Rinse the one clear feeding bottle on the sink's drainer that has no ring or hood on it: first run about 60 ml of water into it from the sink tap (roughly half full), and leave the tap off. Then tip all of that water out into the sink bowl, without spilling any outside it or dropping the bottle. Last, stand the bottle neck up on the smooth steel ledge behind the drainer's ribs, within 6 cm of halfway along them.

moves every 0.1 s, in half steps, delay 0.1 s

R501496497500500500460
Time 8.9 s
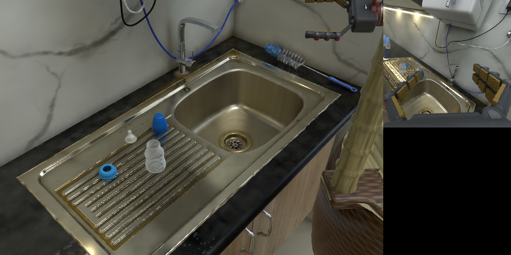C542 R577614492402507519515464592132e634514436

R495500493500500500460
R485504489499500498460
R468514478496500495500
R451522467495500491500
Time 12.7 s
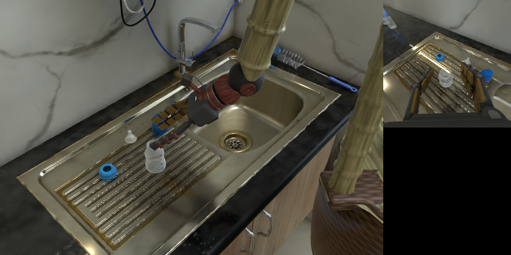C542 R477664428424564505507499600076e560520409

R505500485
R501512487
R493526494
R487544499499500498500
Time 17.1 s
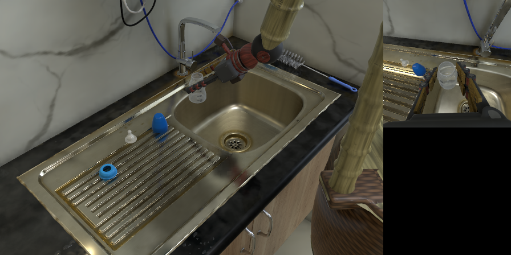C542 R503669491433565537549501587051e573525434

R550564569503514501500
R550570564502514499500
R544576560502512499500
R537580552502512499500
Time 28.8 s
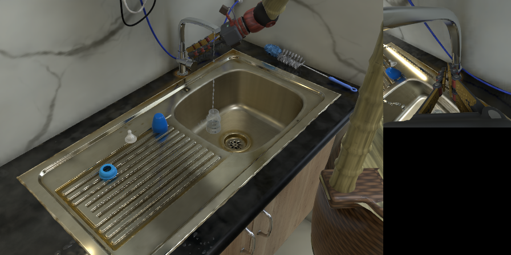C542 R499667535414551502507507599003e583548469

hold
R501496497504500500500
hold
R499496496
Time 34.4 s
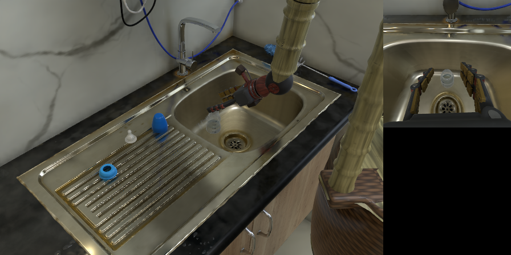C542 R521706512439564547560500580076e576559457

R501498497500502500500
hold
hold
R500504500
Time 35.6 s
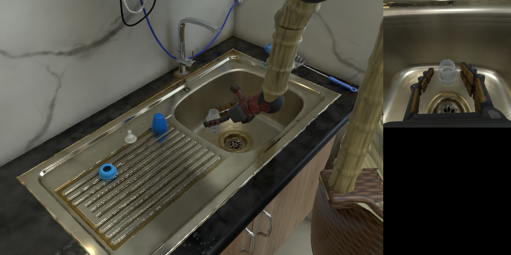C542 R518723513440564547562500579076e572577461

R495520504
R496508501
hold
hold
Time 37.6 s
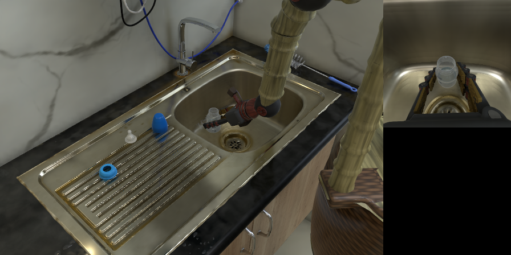C542 R516727515440564548562500578050e571580461

R503424501507492495500
R505428502515484490500
R509440507527476486500
R512452510534468483500
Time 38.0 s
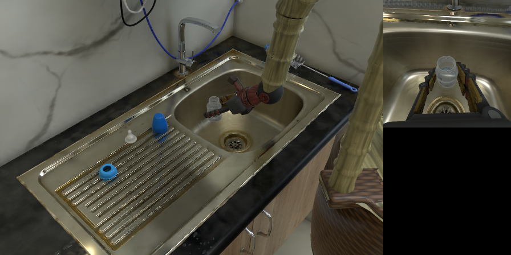C542 R517713515440564548557493582050e573567459

R513454512541462478500
R516452513546456474500
R515450511549454471500
R515452511549456473500
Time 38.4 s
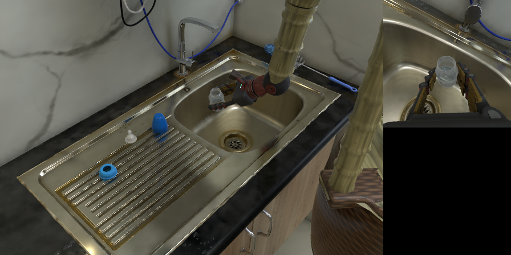C542 R520704518437560549530461587050e578562458

R514458510549458473500
R514464510548460473500
R514468508548464475500
R514472503549466477500
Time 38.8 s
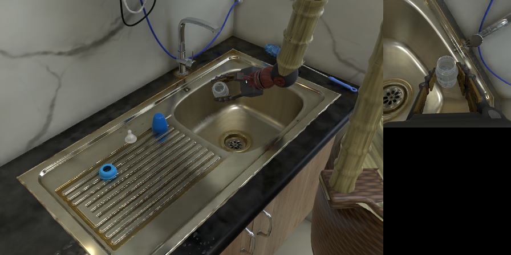C542 R522696520433556549493429570050e583557456

R513478501548466475500
R512478504548468475500
R512480504549468477500
R513478501550468479500
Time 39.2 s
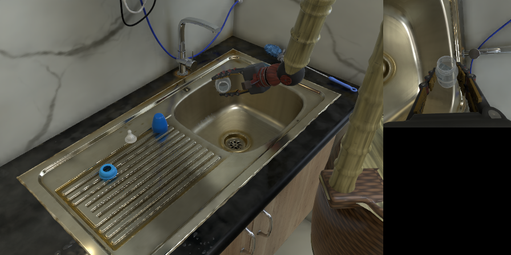C542 R525691521430550551465414536050e587557455

R513478501550472479500
R509476501551476483500
R506478500550482485500
R506478500548486490500
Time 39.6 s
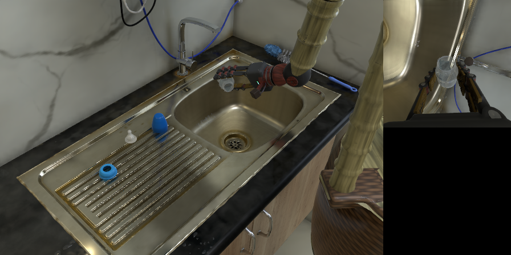C542 R527688522426543552449414499050e591559454

R504476500548488492500
R506478498549490494500
R504478499548492497500
R504478499549492499500
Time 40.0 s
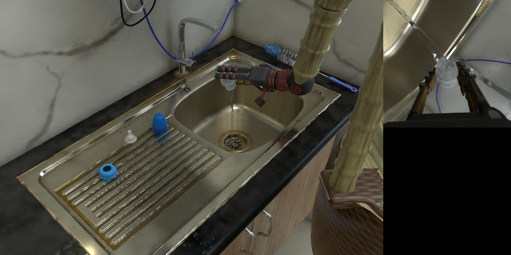C542 R527683522423527557445427460050e592564453

R503478497551490498500
R503476497551492498500
R503478497546492497500
R503480497540492498500
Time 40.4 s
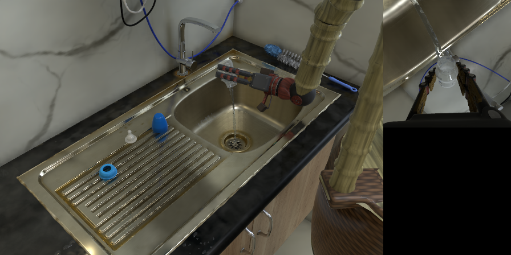C542 R528679522419507558447447434050e594573453

R503484497530494499500
R503490497519498499500
hold
R501494497503500501500
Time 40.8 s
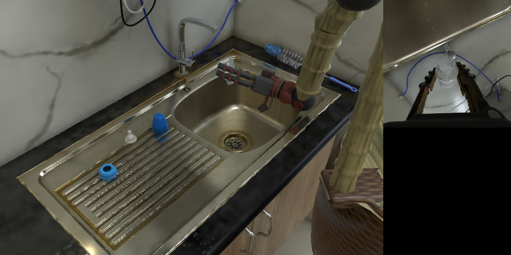C542 R528677522417496555449465421050e595579454

hold
hold
hold
hold
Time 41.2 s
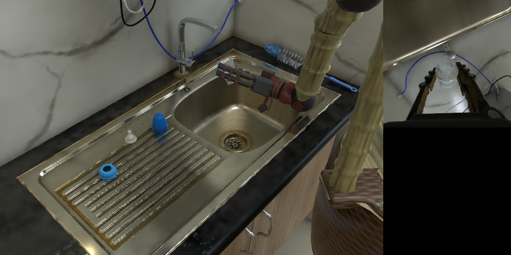C542 R528676522417495555449465421050e595580454

hold
R502498499494500502500
R502498499488502502500
R501498497476504505500
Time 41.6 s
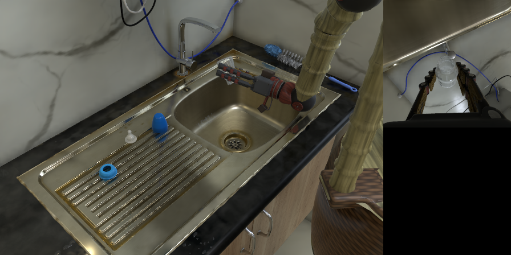C542 R528677522417495556450464421050e595580454

R500498496465506509500
R500500496451510512500
R501504497439512515500
R501502497429514516500
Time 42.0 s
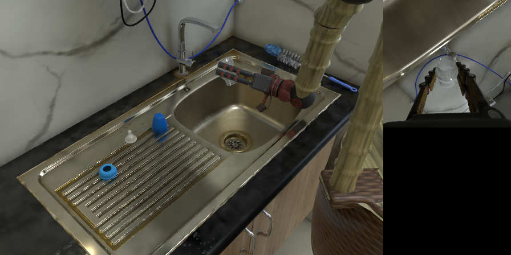C542 R528677522419503559449447432050e593573453

R500502496424514518500
R500502494424514518500
R500504494424516520500
R498502490425520522500
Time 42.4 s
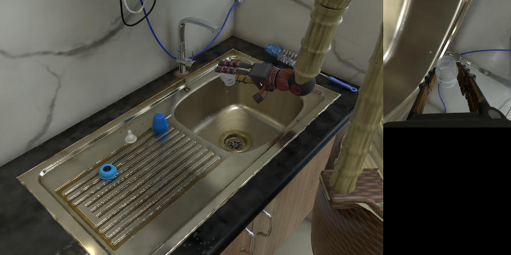C542 R528679521424527559454413481050e591560451

R499500485426524524500
R497494480429528527500
R495492476432532528500
R496492472434536529500
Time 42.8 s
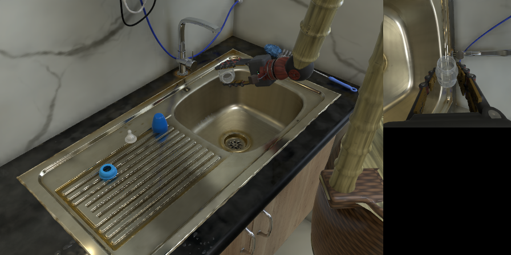C542 R527680519428545552472411537050e590549451

R495492470436540529500
R495492470436542529500
R495492470436542529500
R494492468438540528500
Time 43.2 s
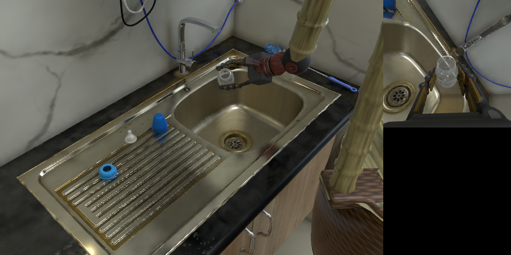C542 R526679513432555549506437578050e587541448

R490490468442538527500
R478488465448532522500
R464484462456524519500
R442482456467512515500
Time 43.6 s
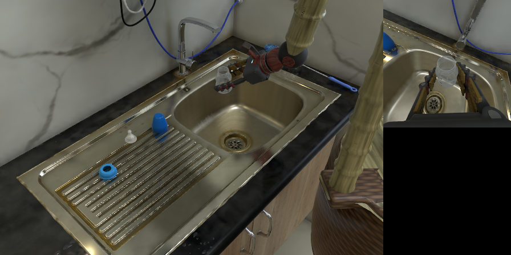C542 R523677506434562542538478590050e584535446

R428480451476504511500
R414476449485496506500
R408474449494490502500
R406474450499486503500
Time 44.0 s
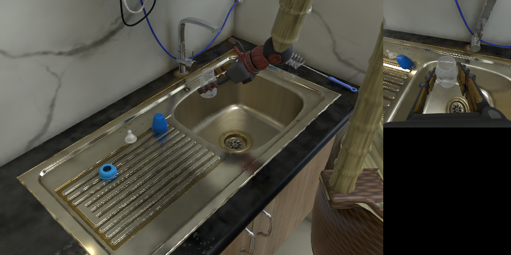C542 R508674497432565534543499590050e577531442

R406476450501486502500
R408476449501486502500
R408478449500486500500
R409482447500486500500
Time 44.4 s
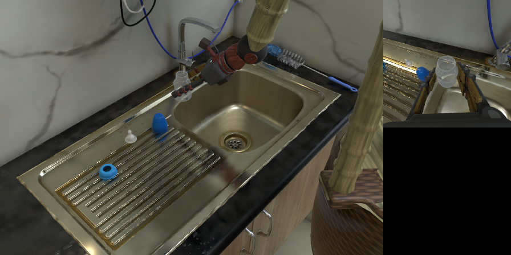C542 R490670488429564528536499593050e567530435

R410484444500486500500
R413486439499486503500
R414490437499488503500
R412492437501488502500
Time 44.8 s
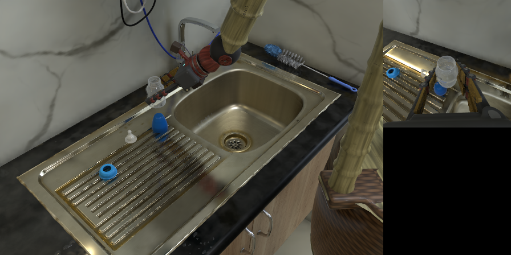C542 R470668477427565521527499596050e559530429

R415496434500488500500
R417498433500488500500
R417498433501490502500
R422500436501490502500
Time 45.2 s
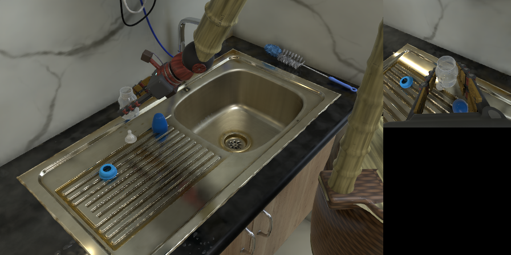C542 R449667462425565514517499598050e549533422

R430506441500490500500
R447522456500492500500
R465540470
R486554486499498503500
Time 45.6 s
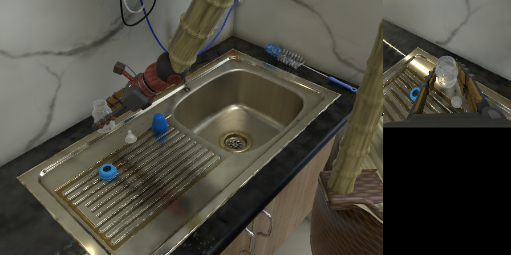C542 R433670450425565509511499599050e541539417

R500556494
R506546498
R504528499
R504510499
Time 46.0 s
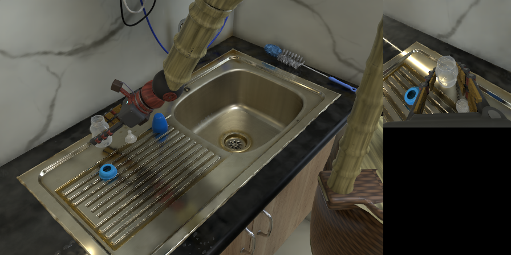C542 R431682448424564507510500600050e536549418

hold
hold
hold
hold
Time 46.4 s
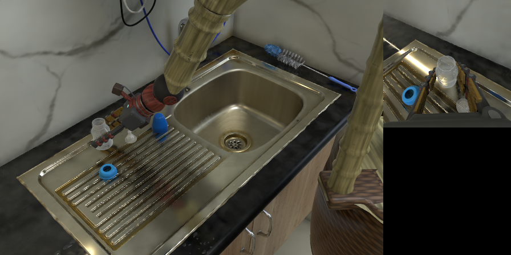C542 R431684448424564508510500600050e536550418

R503498497
R503500497
R505502496
R505502496
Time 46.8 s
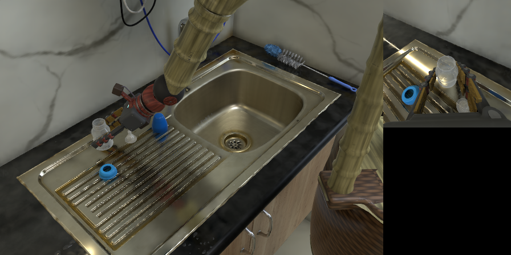C542 R431684448424564508510500600050e536550418

R505502496
R503502497
R503504497
R503504497
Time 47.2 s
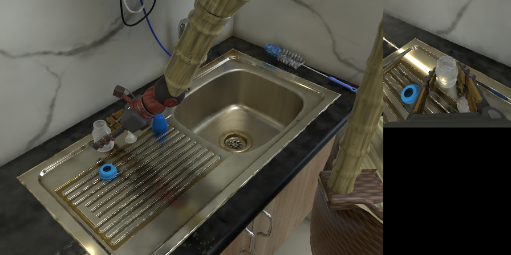C542 R432685448424564508510500600050e536551418

R503502497
R501496497
hold
hold
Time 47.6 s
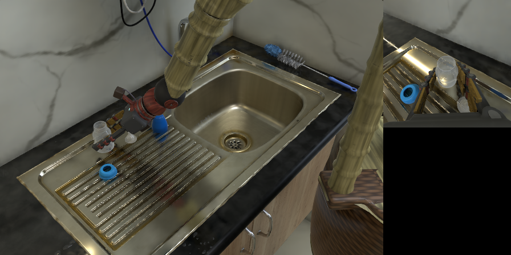C542 R432686447424564508510500600050e535552418

R504496499
hold
hold
R501496497500500500526
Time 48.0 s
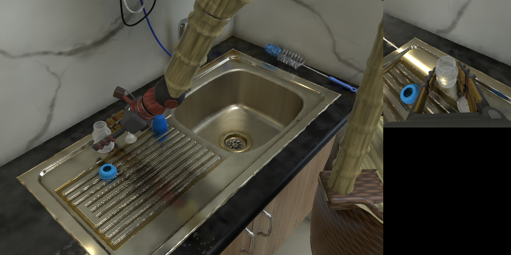C542 R432686448424564508510500600050e535552418

hold
hold
hold
hold
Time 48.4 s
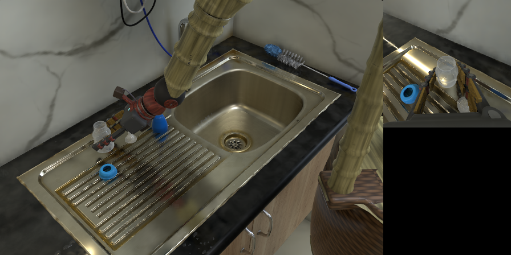C542 R432686447424564508510500600050e535552418

hold
hold
hold
hold
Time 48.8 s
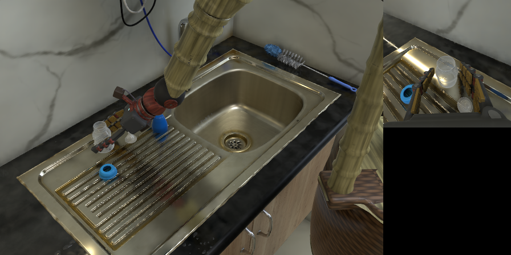C542 R432686447424564508510500600076e535552418

hold
R504494499
R507486497
R514476497
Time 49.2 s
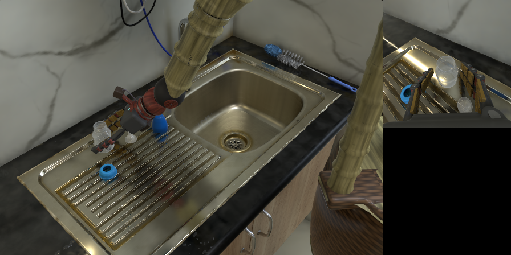C542 R432686447424564508510500600076e535552418

R522460496
R530444495
R536436495
R542434493
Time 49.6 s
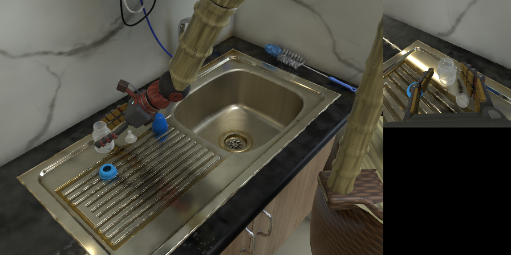C542 R436679447424564508510500599076e539545417

R550430492
R557428493
R554432495
R545444494
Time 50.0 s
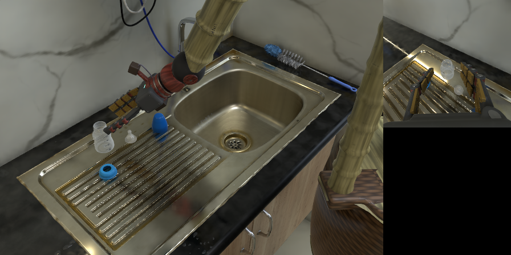C542 R446665446424564508510500599076e549531415

R530462495
R518478495
R509490496
R504494499
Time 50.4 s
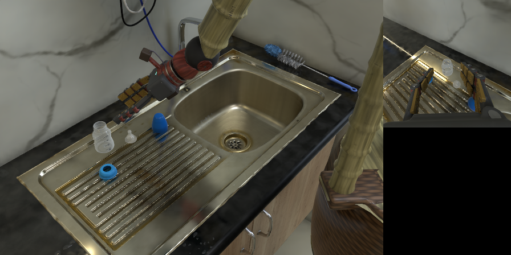C542 R453656445424564508510500600076e555523413

hold
hold
hold
hold
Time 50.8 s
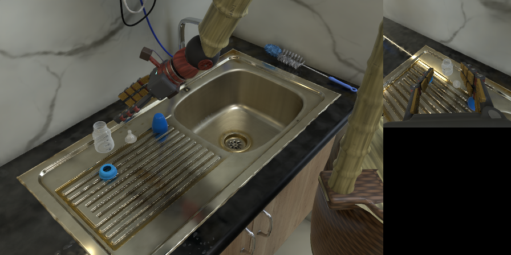C542 R453656445424564508510500600076e556523413

R503496497
hold
R503496497
hold
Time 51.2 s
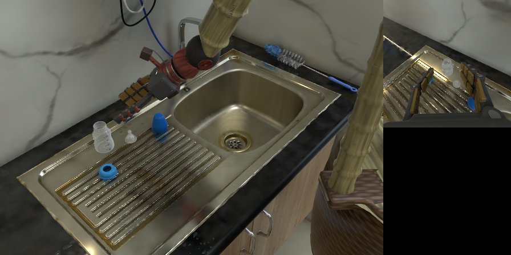C542 R453656445424564508510500600076e556523413

hold
hold
hold
hold
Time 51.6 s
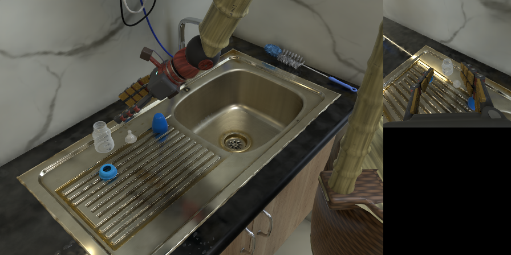C542 R453656445424564508510500600076e556523413

hold
hold
hold
hold
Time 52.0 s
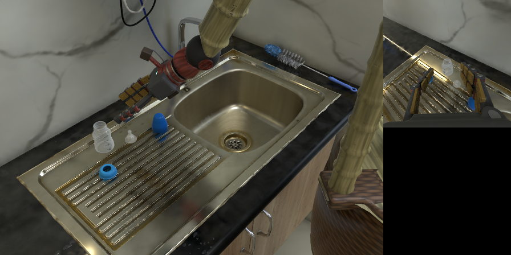C542 R453656445424564508510500600076e556523413

hold
hold
hold
hold
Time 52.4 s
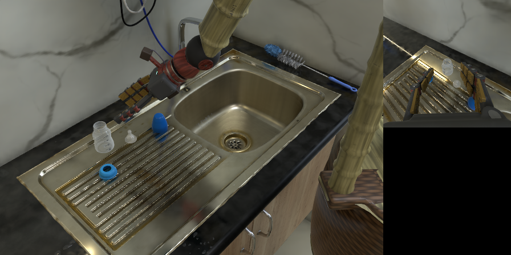C542 R453656445424564508510500600076e556523413

hold
hold
hold
hold
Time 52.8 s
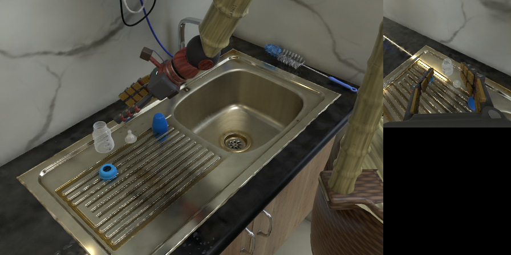C542 R453656445424564508510500600076e556523413

done
